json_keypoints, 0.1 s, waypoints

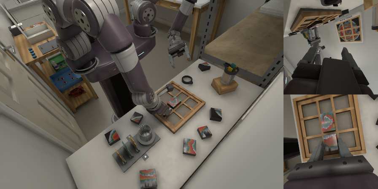R 396 -15 43, 0 47 -88, 100 -1 -1, 46. L 292 220 134, 78 -61 -15, 60 65 48, 78. Base. Camera 652 -283 611, -54 34 -77, 64 76 -12
{"right": {"points": [396.2, -71.2, 148.9, 362.6, -14.7, 43.2, 428.6, -15.1, 42.7]}, "left": {"points": [198.9, 292.8, 152.4, 321.7, 251.5, 157.3, 263.1, 188.2, 110.6]}, "base": [0.0, 0.0, 0.000]}

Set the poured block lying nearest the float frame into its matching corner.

{"right": {"points": [395.9, -76.9, 181.2, 363.1, -21.0, 74.9, 429.2, -21.4, 74.9]}, "left": {"points": [242.2, 274.7, 167.9, 362.4, 230.1, 159.5, 306.0, 184.0, 102.9]}}
